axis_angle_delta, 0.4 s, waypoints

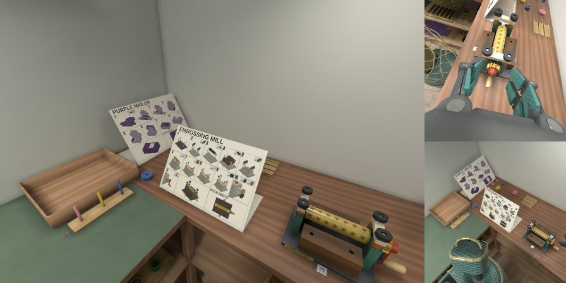R 660 -255 211, 1 70 -72, 100 -3 -3, 60. Base. Camera 127 49 594, 74 48 -47, 55 -84 0

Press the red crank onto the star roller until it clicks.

done
